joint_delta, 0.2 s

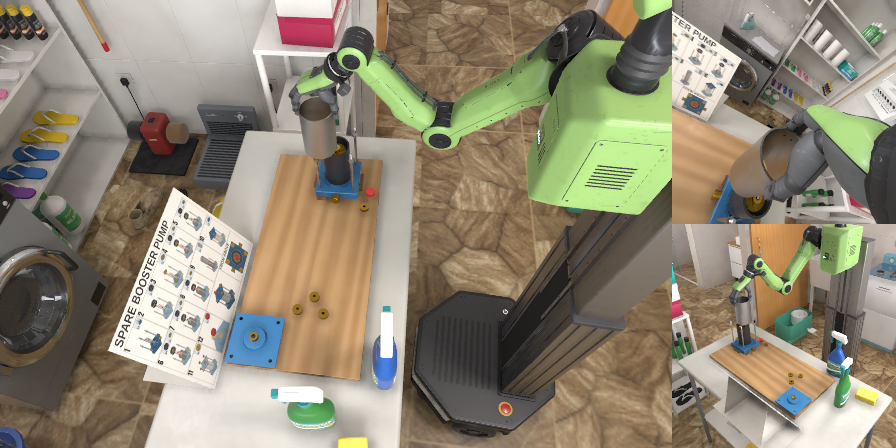R joints 35 7 106 -104 3, 594 -215 369, -1 -6 -100, 99 -12 0, 80, tips 15 0 124, 24 95 125, 6 95 125, -10 43 56. Torso joints 911. Base. Camera 336 593 1169, 16 -52 -84, -98 -19 -7

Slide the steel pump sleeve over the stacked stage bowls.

R470549517501571485t500526499i499485501m501488499r500500500 B500500500
